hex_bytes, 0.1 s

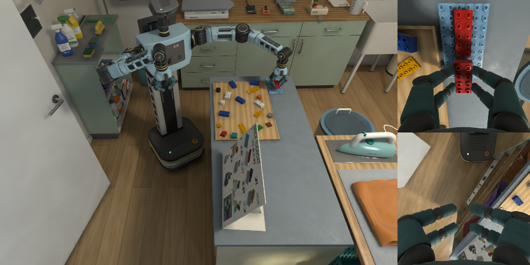R -204 891 1106, 0 100 0, 86 0 50, 19, tips 19 -18 109, 19 17 109, -19 17 109, -19 -17 109. L 495 1114 1423, -1 100 0, 100 1 -1, 25, tips 18 20 130, 19 -21 131, -19 -21 131, -19 20 131. Base. Camera 2037, -2 75 67, 100 3 0

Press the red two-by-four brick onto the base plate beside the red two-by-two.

800800800800800800D458008008008008008008008008008008008007F48008617FF80C80CE8E800800800800800800800800800800800800800800800
